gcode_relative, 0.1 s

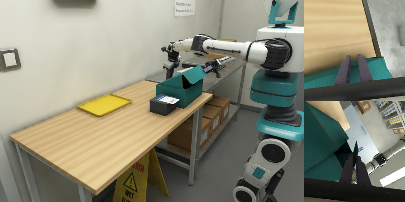R 465 -118 169, -2 100 0, -76 -1 65, 10. L 682 -50 108, 33 -34 -88, -9 -94 32, 20. Base. Camera -45 1203 536, 53 -76 -38, -82 -57 -1

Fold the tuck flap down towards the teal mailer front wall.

T1 G91 G1 X0.9 Y0.0 Z-0.1 A-0.5 B2.0 C-0.3 S15.5
